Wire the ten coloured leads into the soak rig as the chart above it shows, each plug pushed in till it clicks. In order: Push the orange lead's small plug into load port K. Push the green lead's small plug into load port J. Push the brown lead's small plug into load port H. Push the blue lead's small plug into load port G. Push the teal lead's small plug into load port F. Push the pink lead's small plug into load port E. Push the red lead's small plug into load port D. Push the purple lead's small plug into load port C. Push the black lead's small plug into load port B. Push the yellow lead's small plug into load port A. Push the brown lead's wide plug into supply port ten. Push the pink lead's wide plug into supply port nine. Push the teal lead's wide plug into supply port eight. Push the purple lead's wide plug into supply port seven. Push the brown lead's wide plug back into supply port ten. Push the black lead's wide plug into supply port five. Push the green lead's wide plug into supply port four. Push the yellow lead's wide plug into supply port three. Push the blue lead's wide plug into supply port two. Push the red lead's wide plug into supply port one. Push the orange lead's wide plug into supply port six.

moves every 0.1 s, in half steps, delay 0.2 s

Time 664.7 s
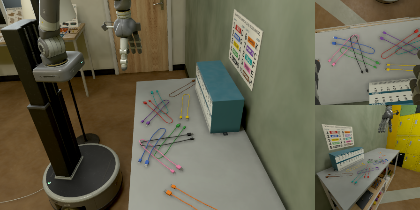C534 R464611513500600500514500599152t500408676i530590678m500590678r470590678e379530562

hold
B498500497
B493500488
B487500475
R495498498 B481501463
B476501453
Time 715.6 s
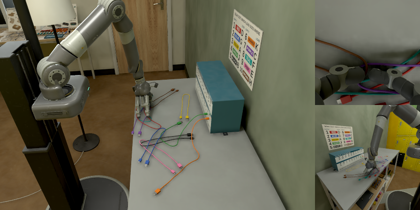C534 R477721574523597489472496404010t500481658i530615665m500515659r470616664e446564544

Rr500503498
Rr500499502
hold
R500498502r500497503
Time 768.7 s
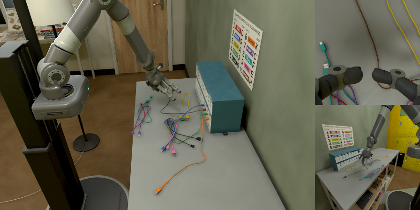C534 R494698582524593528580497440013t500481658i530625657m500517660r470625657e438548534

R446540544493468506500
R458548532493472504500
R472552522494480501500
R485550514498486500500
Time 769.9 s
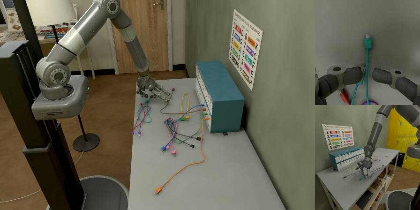C534 R477717596508597524597499475013t500481658i530625657m500517660r470625657e441561549

R505510515t500505498i500496504m500493497r500495504
R507514523499500496500t500502499i500499500m500498499r500499501
R507514523499502496500t500505498i500496503m500493497r500496503
R506514519t500500501i500502498m500500501r500502498
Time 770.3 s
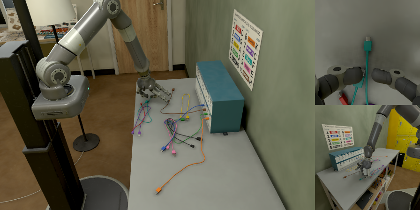C534 R478718598508597524597498475010t500482657i530624657m500515659r470624658e440562551

R504518511t500503499i500498502m500495498r500497503
R501518506500500498500t500499502i500503498m500503503r500503497
R501514504m500503502
R500508502r500502498
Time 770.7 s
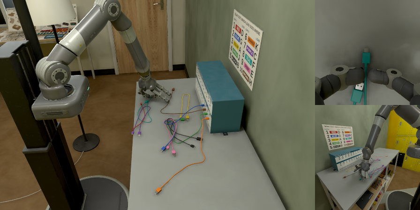C534 R479722602510597524597496474003t500484657i530623658m500511658r470623659e440566555

R500504500r500501499
hold
Rt500504501m500496501
hold
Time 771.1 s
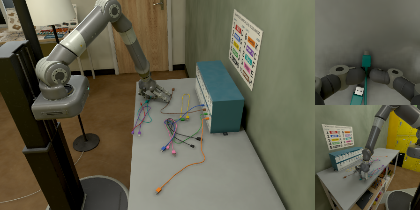C534 R479723603511597523596495474006t500484657i530625657m500514660r470625656e440568556

Rt500504501m500495500
Rt500504501m500495500
Rm500495500
Rt500499500m500499499
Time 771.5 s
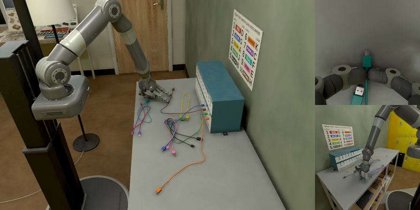C534 R479723603511597524596495474000t500488658i530625657m500510660r470625656e440568556

Rt500505497i500498502m500489494r500497503
Rt500511493i500494505m500481488r500495505
Rt500515491i500491508m500475483r500493506
R500498498t500515490i500492507r500493506
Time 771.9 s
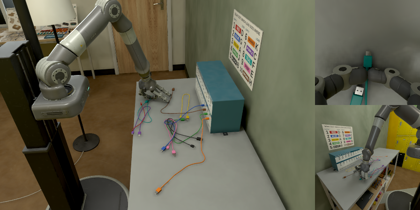C534 R479723603511597524596495474000t500489658i530624658m500509661r470625657e440568556

R500490498i500492506r500493506
R500482500i500492506m500475482r500492506
R500476500t500514491i500494504m500477484r500492506
R500484500t500511493i500497502m500482488r500492506
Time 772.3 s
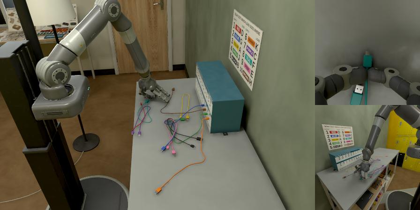C534 R479722603511597523596495474000t500489658i530612668m500509661r470619662e439567556

Rt500508495i500498501m500487492r500492505
R500500500r500492505
Ri500502498r500492505
R500494500r500492505
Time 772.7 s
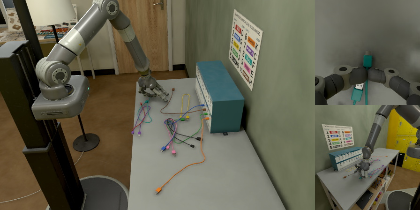C534 R479719603511597524596495474000t500489658i530604673m500509661r470608669e438564555

R502476500502502500500i500506496r500492504
R505456495504504499500
R515440484506506499500
R527436474508510498500r500497501
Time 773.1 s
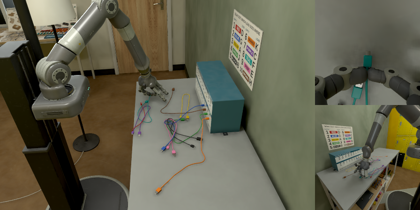C534 R480715603512596524596495473000t500489658i530602674m500509661r470599675e437563555

R545442460511514496500m500486491
R558452449515518493500t500510494m500483489
R562466444515522495500t500512492m500481487
R558478447513526495500t500510494i500504497m500483489r500499501
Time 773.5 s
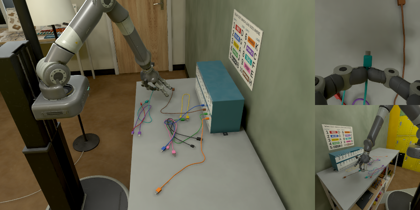C534 R487702596517594530593494464000t500489658i530603673m500509661r470595676e437553543

R551486454513528493500t500509495m500485491r500498501
R546490457510532492500t500508495m500487492
R546494459510534492500t500509494m500485490r500499500e538514420
R541496464510532492500t500510494m500484489e539520424
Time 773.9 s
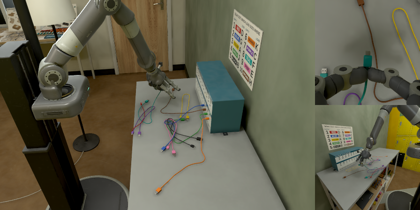C534 R500697585529589534583494445000t500489659i530602674m500509662r470594677e446551524

R539496465509532492500t500508495m500486491e528518441
R538494467506534490500e521516457
R536496468506534490500t500509494m500485490r500501500e516514472
R536496468506534490500t500510493i500507496m500483488e511512485
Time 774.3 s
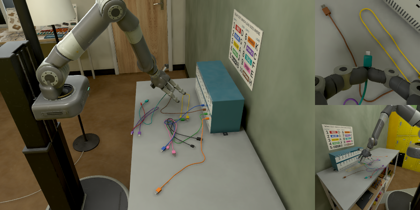C534 R510696576543585531566494425000t500489659i530601674m500509661r470593677e453554509

R536494470504534491500t500509494i500506496m500484490e505508495
R533492472503534493500t500510493m500483488
R533492472503534493500t500512492i500504497m500480486
R535492474502534491500t500513491m500478485
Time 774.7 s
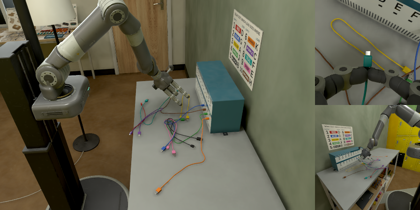C534 R518695569555581521544494410000t500489659i530604673m500509661r470594677e455556505

R538498476500534492500t500515490m500476483
R542502479498534492500t500516489m500475481
R550512485498534492500
R558526492498530492500m500474481
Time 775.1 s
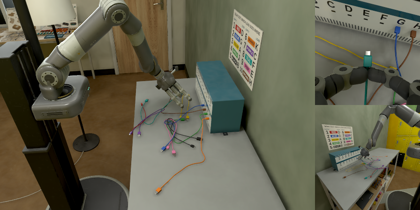C534 R526694563563577507519494402000t500489659i530602674m500509662r470594677e456558509

R557536498499524494500e533556528
R554538503499518496500
R544534503499512496500
R535528503
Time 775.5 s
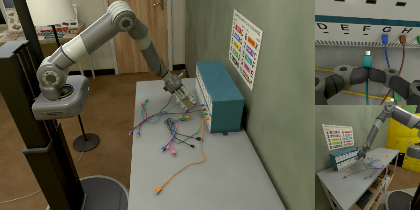C534 R539700561566575493497493400000t500489659i530602674m500509662r470594677e461567516

R521518502502502498500
Rt500514490m500476483
R500500500500500500500t500512492i500505497m500479486r500499500
Rt500509494i500504498m500484490r500497501
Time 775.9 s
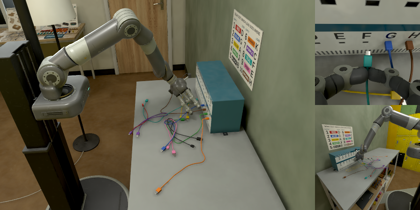C534 R545705561567574490492493401000t500489659i530602674m500509662r470594677e465575519

Rt500508495i500504497m500486491r500498501
Ri500503498r500500499
Ri500501499r500501499
Ri500498501m500487492
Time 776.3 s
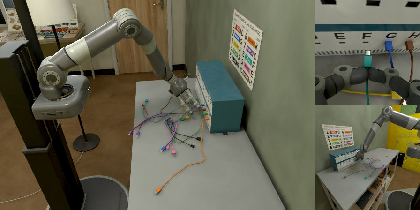C534 R545705562567574490493493401000t500489659i530605672m500509662r470592677e465575519

R504502499t500506496m500490493
R510506498t500505497i500497501m500492495r500501500
R514508497t500504498i500498501m500493496r500503499
R516508497t500503498i500499500m500494496r500505498
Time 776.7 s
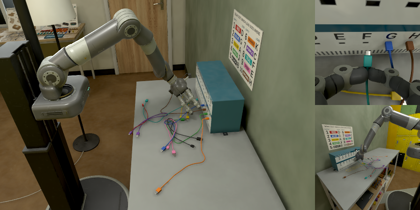C534 R546705561567574490493493401000t500489659i530604673m500509662r470593676e465576519

R516506497m500495497r500508496
R512506497i500503498r500510495
R508506498i500506496r500510495
R508504498i500506496r500507496
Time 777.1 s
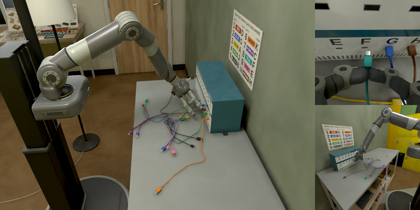C534 R549707561567574490492493401000t500489659i530602673m500509662r470600674e466578519

Ri500505497r500505497
hold
hold
hold
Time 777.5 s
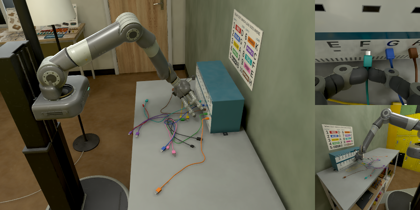C534 R550708560567574490493493401000t500489659i530609669m500509662r470609669e467579519

hold
hold
R500500502
hold
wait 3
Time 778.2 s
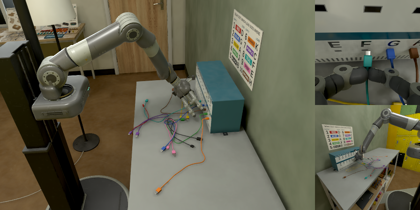C534 R550708561567574490493493401000t500489659i530610668m500509662r470609668e467579519

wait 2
R502504502
R503506503
R503508503
R505508503
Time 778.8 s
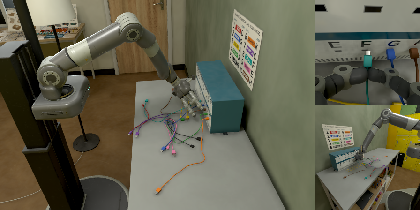C534 R551708561567574490493493401000t500489659i530610668m500509662r470609668e467580519

R505508503
R505508503
R505508503
R504506501
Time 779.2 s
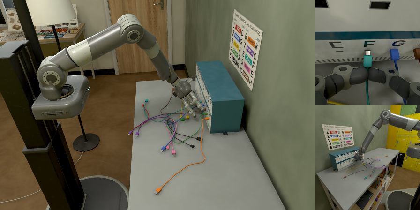C534 R551710562567574490492493401000t500489659i530610668m500509662r470609668e468582520

hold
R504500499i500501499
R506498499
R506496499502500498500
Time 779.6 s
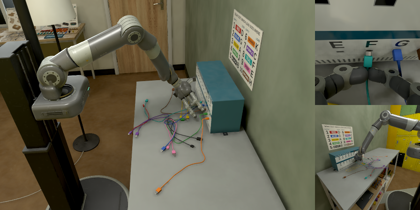C534 R552711562567574490492493401000t500489658i530610668m500509662r470609668e468583521

R503496497501498487500
R503496495500494480500
R503494495501494475500
R503494495500494473500
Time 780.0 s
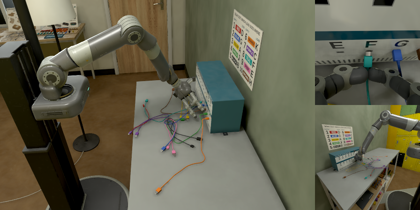C534 R552711562569571490493494400000t500489658i530610668m500509662r470609668e468583521

R505492497500494473500
R505490497502494473500
R507488496502494473500e509524496
R509486496500494473500e509524496
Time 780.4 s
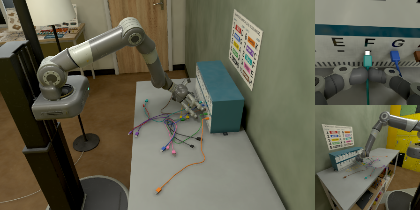C534 R552710562581558494496495400000t500489658i530610667m500509662r470609668e469586522

R511484496500494473500
R514484497500494473500
R514488499502496481500
R510494500
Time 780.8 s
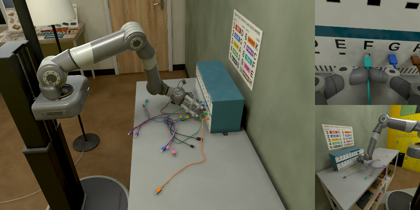C534 R552708561591542498500496400000t500489658i530610667m500510661r470609668e470591522

hold
hold
hold
R508498500i500501500m500493497r500502499
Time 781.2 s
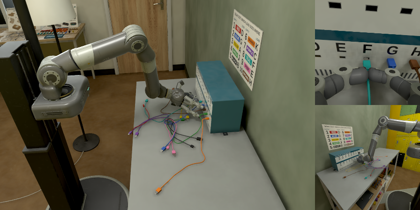C534 R552707561594535500501497400000t500489658i530610667m500509661r470609668e471594522

R504498499t500506497i500499501m500489494r500500501
R504498499t500509495i500494504m500484491r500495503
Ri500492505r500495503
R502498500i500492505
R500500500i500493504r500494503
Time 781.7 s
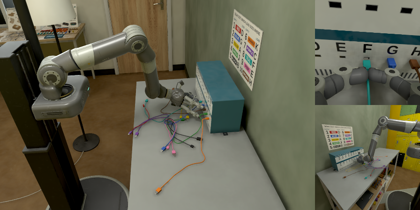C534 R552707561594534500501497400000t500489658i530609669m500509661r470610669e471594522

Ri500494503r500493504
Rt500508495m500486491r500493504
Rt500506497i500496502m500490494r500494503
Rt500505497i500496502m500491495
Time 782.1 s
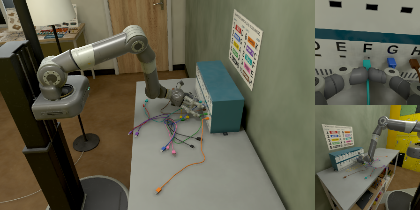C534 R552707561594534500501497400000t500489658i530600674m500509661r470602673e471594523

hold
Rr500497501
R500498498
Ri500499500
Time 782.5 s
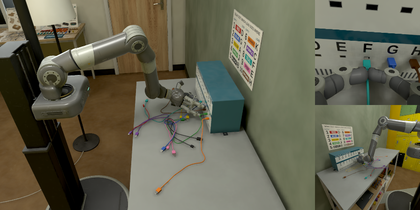C534 R552707561594534500502497400000t500489658i530596676m500509661r470597675e471594523

hold
R502500498
hold
R504498499
